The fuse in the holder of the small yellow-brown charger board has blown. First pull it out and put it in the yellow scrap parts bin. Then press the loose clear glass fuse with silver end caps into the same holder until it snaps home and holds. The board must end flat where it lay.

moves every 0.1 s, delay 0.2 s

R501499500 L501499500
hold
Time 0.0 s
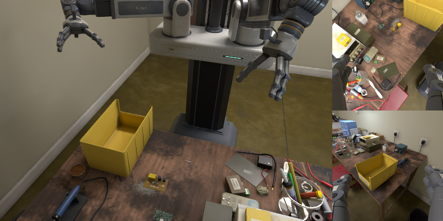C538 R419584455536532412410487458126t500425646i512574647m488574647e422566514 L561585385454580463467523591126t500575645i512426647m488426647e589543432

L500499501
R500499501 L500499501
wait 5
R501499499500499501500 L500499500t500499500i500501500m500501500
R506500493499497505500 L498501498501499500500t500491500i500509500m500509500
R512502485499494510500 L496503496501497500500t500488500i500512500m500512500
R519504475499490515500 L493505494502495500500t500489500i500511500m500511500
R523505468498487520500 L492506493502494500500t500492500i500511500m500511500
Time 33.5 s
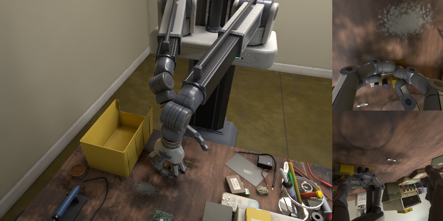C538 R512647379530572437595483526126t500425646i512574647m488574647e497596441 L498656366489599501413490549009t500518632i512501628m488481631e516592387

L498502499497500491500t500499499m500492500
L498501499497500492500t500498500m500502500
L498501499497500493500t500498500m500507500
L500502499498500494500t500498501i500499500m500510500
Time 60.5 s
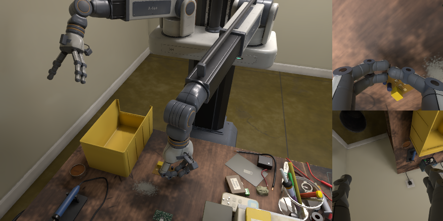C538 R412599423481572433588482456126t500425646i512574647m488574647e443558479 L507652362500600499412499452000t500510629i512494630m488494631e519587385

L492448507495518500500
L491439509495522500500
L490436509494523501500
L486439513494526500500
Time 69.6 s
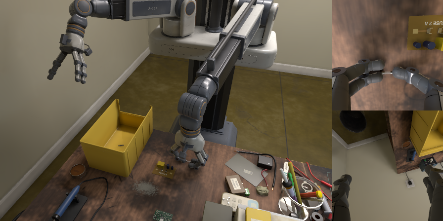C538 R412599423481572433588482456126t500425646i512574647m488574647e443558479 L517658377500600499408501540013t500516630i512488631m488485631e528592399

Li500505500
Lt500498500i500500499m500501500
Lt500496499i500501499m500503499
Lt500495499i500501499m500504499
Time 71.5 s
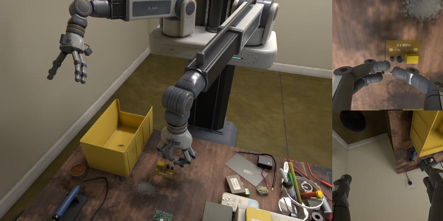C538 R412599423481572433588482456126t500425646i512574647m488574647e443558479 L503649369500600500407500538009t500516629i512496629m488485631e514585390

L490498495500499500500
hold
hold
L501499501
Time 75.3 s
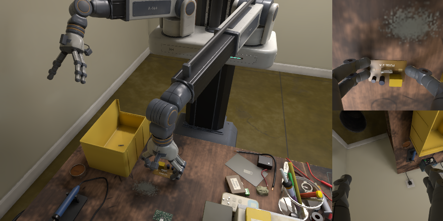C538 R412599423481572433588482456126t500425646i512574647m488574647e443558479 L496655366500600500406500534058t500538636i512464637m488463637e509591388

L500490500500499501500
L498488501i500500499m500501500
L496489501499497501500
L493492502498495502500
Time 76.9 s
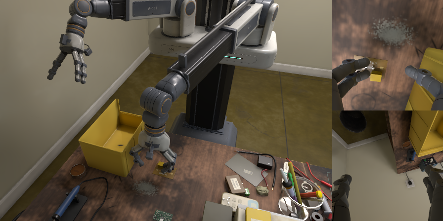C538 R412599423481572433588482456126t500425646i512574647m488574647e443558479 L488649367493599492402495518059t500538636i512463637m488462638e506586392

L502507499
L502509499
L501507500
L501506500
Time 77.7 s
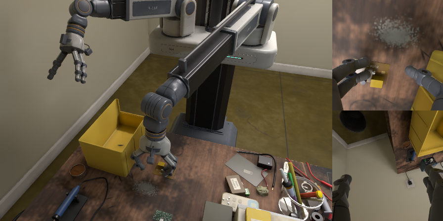C538 R412599423481572433588482456126t500425646i512574647m488574647e443558479 L489653366494600492402495518058t500538636i512463637m488464635e506589391

L499513501m500498504
L499513501
Lm500497507
Lm500497508
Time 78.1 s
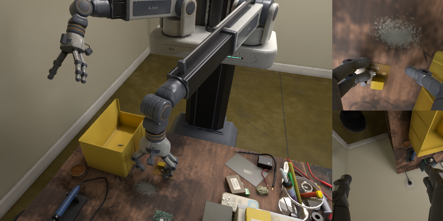C538 R412599423481572433588482456126t500425646i512574647m488574647e443558479 L489655366495600492402497518058t500538636i512463638m488465632e506590391

Lm500496509
L499508501
L500494501m500495510
L502479500m500494509
L503480500
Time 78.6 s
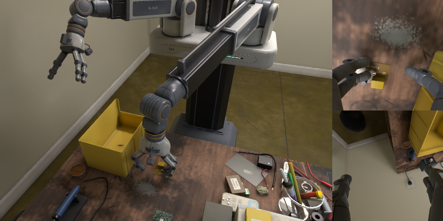C538 R412599423481572433588482456126t500425646i512574647m488574647e443558479 L489654366496600492402497518058t500538636i512463638m488465635e505590391

L502488501m500501498
Lm500503495
Lm500503495
L501498500
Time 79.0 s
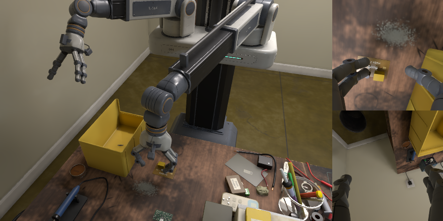C538 R412599423481572433588482456126t500425646i512574647m488574647e443558479 L489648366493600493402495518059t500538636i512463638m488462640e507585391

hold
hold
hold
L503499501497503500500
L506498502495506501500
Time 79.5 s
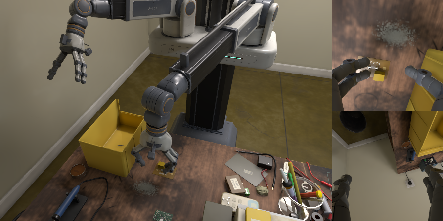C538 R412599423481572433588482456126t500425646i512574647m488574647e443558479 L489648366493599493402495518059t500538636i512463638m488463638e507585391

L509498503493509502500
L511498502492512502500
L513499502491513502500
L513499502490513502500
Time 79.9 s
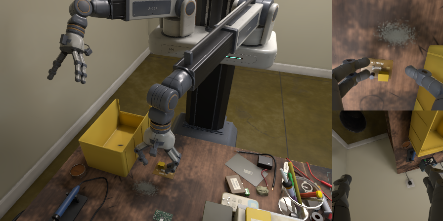C538 R412599423481572433588482456126t500425646i512574647m488574647e443558479 L492648366491599486404495528059t500538636i512463638m488463638e510585395

L513499502490513502500
L512499502491513502500
L512499502491512502500
L511498502491512502500
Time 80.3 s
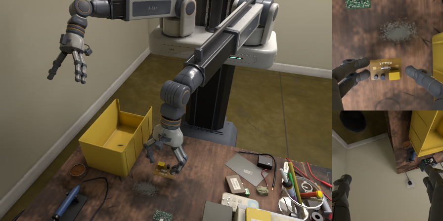C538 R412599423481572433588482456126t500425646i512574647m488574647e443558479 L497648366484596475411498546059t500538636i512463638m488463637e518586402

L509498502493510502500
L508499501495507501500
L505504501497504501500
L502508501
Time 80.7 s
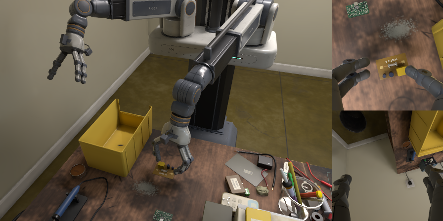C538 R412599423481572433588482456126t500425646i512574647m488574647e443558479 L500648367478592468419501559059t500538636i512463638m488463637e526587408

L500509501
L500507501
L500505501
L500504500
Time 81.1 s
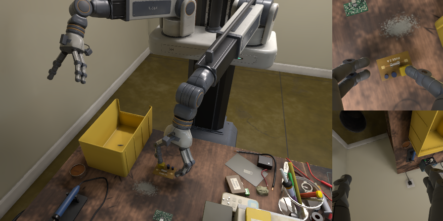C538 R412599423481572433588482456126t500425646i512574647m488574647e443558479 L501651367476591467421502561058t500538636i512463638m488463637e528591409

L498504495
L495504489t500501502
L492503484
L491503482
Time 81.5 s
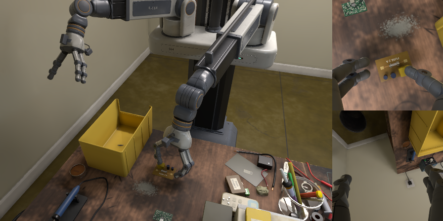C538 R412599423481572433588482456126t500425646i512574647m488574647e443558479 L500651365475591467421501561057t500537635i512463638m488463637e527591407

L490503481t500502503
L490503482
L492504484t500503503
L494504487
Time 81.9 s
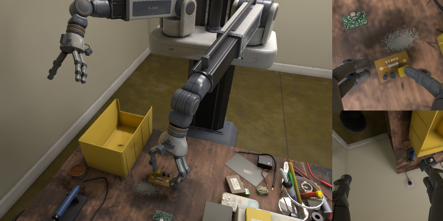C538 R412599423481572433588482456126t500425646i512574647m488574647e443558479 L496651359475591467421501561057t500536635i512463638m488463637e524591401

L497504492
Lt500504503
L500504499
hold
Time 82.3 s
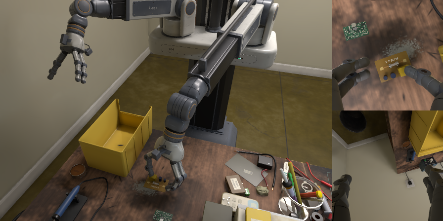C538 R412599423481572433588482456126t500425646i512574647m488574647e443558479 L494651355475591467421500561058t500537636i512463638m488463637e522591396

L500503500t500506505i500496505m500496505
L500493500t500518511i500489509m500489509
L501482500t500520510
L507475506
L514470512t500501500
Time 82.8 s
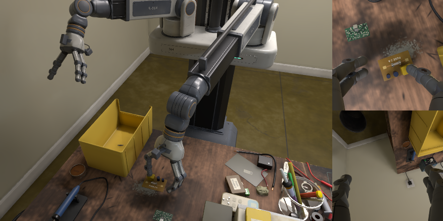C538 R412599423481572433588482456126t500425646i512574647m488574647e443558479 L494649355475591467421501561075t500547644i512455644m488455644e522590396

L520466518t500494499
L523463519
L523464519t500496499
L521466518
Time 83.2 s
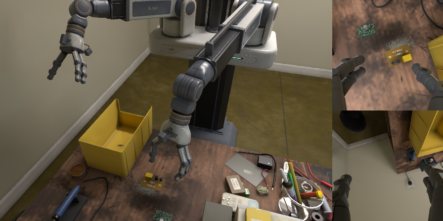C538 R412599423481572433588482456126t500425646i512574647m488574647e443558479 L500637360476591467421502561083t500552646i512452647m488452646e526581401

L517471516
L515477513
L511483509
L508487506
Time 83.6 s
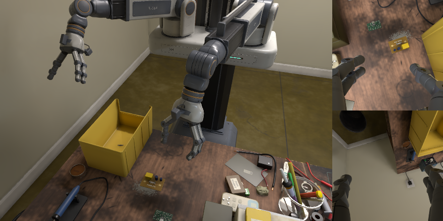C538 R412599423481572433588482456126t500425646i512574647m488574647e443558479 L508624367476591466421502561081t500549645i512452647m488452646e534569409

L504492503
L502497502
hold
hold
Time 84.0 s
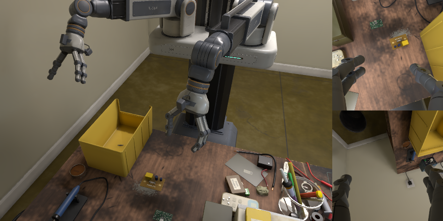C538 R412599423481572433588482456126t500425646i512574647m488574647e443558479 L511620369476591467421502561081t500549645i512452647m488452646e537565411

L495508495
L488519489
L481530483
L477536479
L476538479
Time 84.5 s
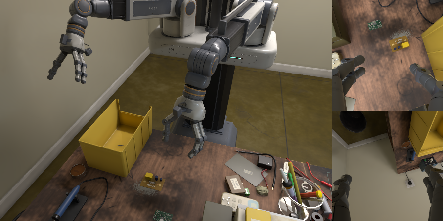C538 R412599423481572433588482456126t500425646i512574647m488574647e443558479 L507625366476591467421502561081t500549645i512452647m488452646e534568409

L478536481
L482529484
L487522488
L493516494
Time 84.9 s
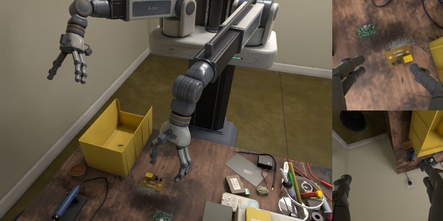C538 R412599423481572433588482456126t500425646i512574647m488574647e443558479 L498641357476591467421502561081t500549645i512452647m488452646e525581400

L498512499
L500508501
L500506501
L501505500
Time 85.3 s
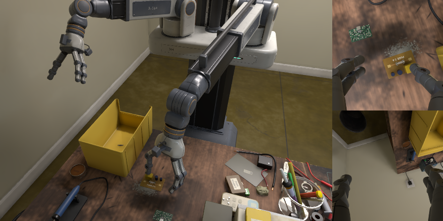C538 R412599423481572433588482456126t500425646i512574647m488574647e443558479 L495648354476591467421502561081t500549645i512452647m488452646e522588396

L501503500
L503503500
L504503500
L506503499
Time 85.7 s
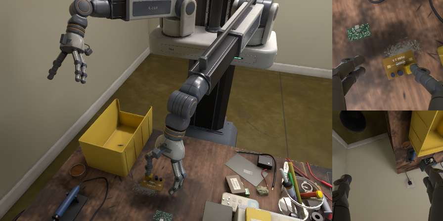C538 R412599423481572433588482456126t500425646i512574647m488574647e443558479 L495649354475591467421501561081t500549645i512452647m488452646e522590396

L507503499t500499501
L507502500
L506502500t500496501
Lt500495501
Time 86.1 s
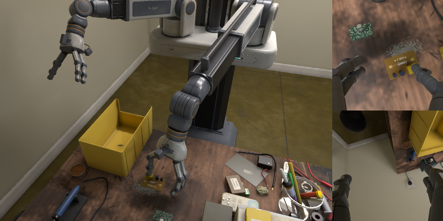C538 R412599423481572433588482456126t500425646i512574647m488574647e443558479 L496649354475591467421500561084t500553645i512452647m488452646e524590396

L503501500t500494501
L502491500t500493500
L503480501t500493500
L507472506t500498500
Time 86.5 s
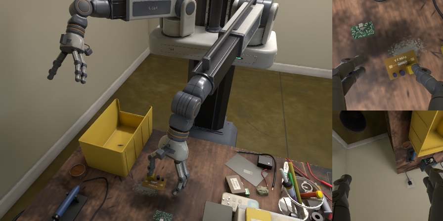C538 R412599423481572433588482456126t500425646i512574647m488574647e443558479 L497649354475591467421500561083t500551646i512452647m488452646e524590396

L512470512t500502500
L517468517
L519464519
L519465519
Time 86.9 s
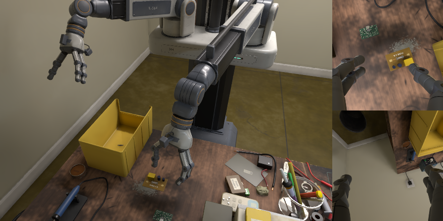C538 R412599423481572433588482456126t500425646i512574647m488574647e443558479 L501639357476591467421502561079t500548646i512452647m488452646e526582398

L518468517
L515473515
L512478512
L509484509
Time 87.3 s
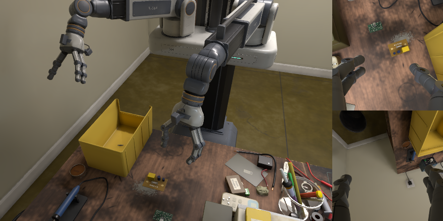C538 R412599423481572433588482456126t500425646i512574647m488574647e443558479 L508625364476591466421502561080t500549646i512452647m488452646e533571406

L507487506
L504493504
hold
hold
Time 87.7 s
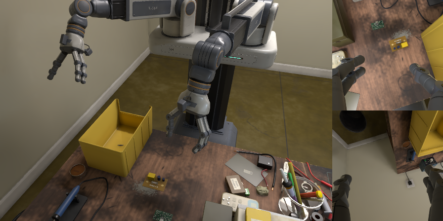C538 R412599423481572433588482456126t500425646i512574647m488574647e443558479 L511619368476591467421502561080t500549646i512452647m488452646e537564411

hold
hold
hold
hold
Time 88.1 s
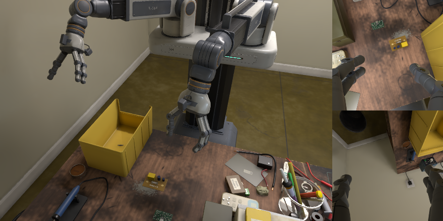C538 R412599423481572433588482456126t500425646i512574647m488574647e443558479 L511619368476591467421502561080t500549646i512452647m488452646e537564410

hold
hold
hold
hold
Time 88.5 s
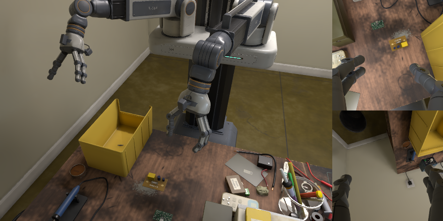C538 R412599423481572433588482456126t500425646i512574647m488574647e443558479 L511619368476591467421502561080t500549646i512452647m488452646e537564410

done
